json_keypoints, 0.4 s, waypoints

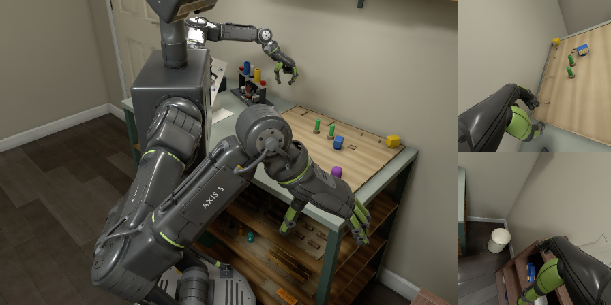R 315 -462 359, 0 0 -100, 100 0 0, 96, tips 15 -12 123, 21 106 124, 4 106 125, -13 107 122, -28 104 102. L 390 618 177, 0 -1 -100, -100 6 0, 32, tips 15 -23 124, 24 -70 125, 6 -71 125, -10 -40 66, -22 -39 59. Base. Camera 174 -901 801, -2 84 -55, 100 1 -1
{"right": {"points": [314.6, -461.4, 478.5, 256.6, -461.6, 358.5, 372.6, -461.5, 358.5], "thumb": [15.0, -12.1, 123.1], "index": [21.1, 105.7, 124.2], "middle": [4.0, 106.3, 125.3], "ring": [-12.5, 106.7, 121.6], "little": [-28.1, 104.4, 102.2]}, "left": {"points": [390.3, 619.1, 296.9, 364.1, 619.9, 176.9, 416.5, 616.8, 176.9], "thumb": [15.2, -22.9, 124.1], "index": [23.5, -70.2, 125.1], "middle": [6.4, -70.5, 125.3], "ring": [-9.7, -40.0, 66.0], "little": [-21.6, -39.3, 59.3]}, "base": [0.0, 0.0, 0.000]}

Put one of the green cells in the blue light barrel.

{"right": {"points": [314.9, -461.9, 478.1, 256.9, -462.1, 358.1, 372.9, -462.0, 358.1], "thumb": [14.9, -12.0, 123.1]}, "left": {"points": [479.5, 505.0, 252.9, 452.5, 506.2, 133.1, 504.6, 503.1, 132.7], "thumb": [15.0, -23.0, 124.2], "index": [24.0, -70.2, 124.8], "middle": [6.4, -70.3, 125.2], "ring": [-9.7, -40.0, 65.7], "little": [-21.4, -39.3, 59.3]}, "base": [0.0, 0.0, 0.001]}
